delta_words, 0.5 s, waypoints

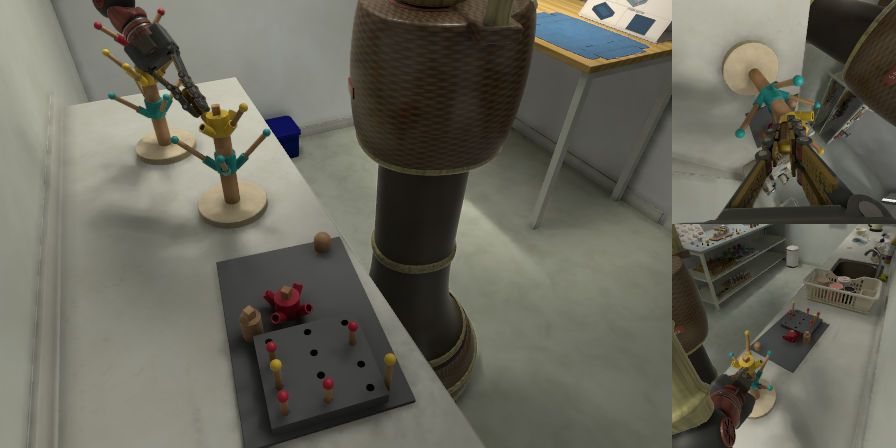R -301 451 919, 60 65 -46, 80 -49 35, 10. Base. Camera 697, 0 65 76, 100 1 0

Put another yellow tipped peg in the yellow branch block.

R right 2 up 3 near 2 tipaway 2 tipleft 2 open 19 B500500500
